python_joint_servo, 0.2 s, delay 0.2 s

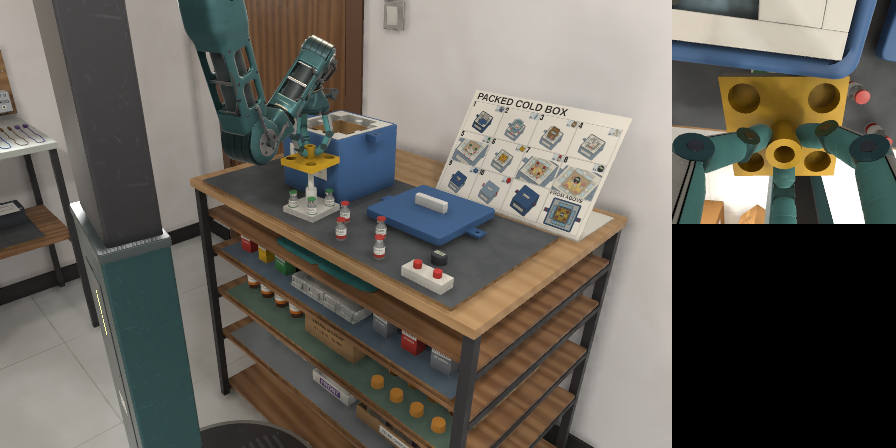R joints -23 7 119 31 -99 141, 379 190 1036, -1 0 -100, -25 -97 0, 22, tips 0 -19 152, 17 10 152, -16 9 153. Torso joints 839. Base. Camera -265 -881 1438, 50 75 -44, 83 -56 0
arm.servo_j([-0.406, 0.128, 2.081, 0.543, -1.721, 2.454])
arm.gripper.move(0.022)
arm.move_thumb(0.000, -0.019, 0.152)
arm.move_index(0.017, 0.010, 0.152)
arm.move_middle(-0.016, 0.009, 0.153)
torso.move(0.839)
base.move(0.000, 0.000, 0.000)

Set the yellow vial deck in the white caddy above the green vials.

arm.servo_j([-0.405, 0.083, 1.992, 0.537, -1.606, 2.384])
arm.gripper.move(0.006)
arm.move_thumb(0.000, -0.011, 0.149)
arm.move_index(0.006, 0.004, 0.147)
arm.move_middle(-0.004, 0.002, 0.147)
